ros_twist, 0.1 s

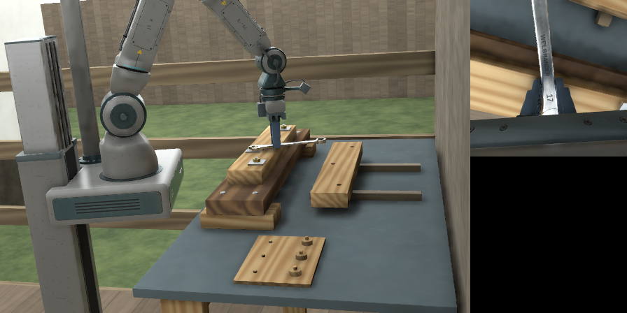R 446 94 132, 0 0 -100, 11 -99 0, 18. Base. Camera 402 -1550 553, -4 96 -27, 100 2 -8

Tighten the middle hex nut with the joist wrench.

twist: {linear: {x: 0.000, y: 0.000, z: 0.000}, angular: {x: 0.00, y: 0.00, z: 0.00}}
gripper: {position: 0.000}
cmd_vel: {linear: {x: 0.000, y: 0.000}, angular: {z: 0.00}}
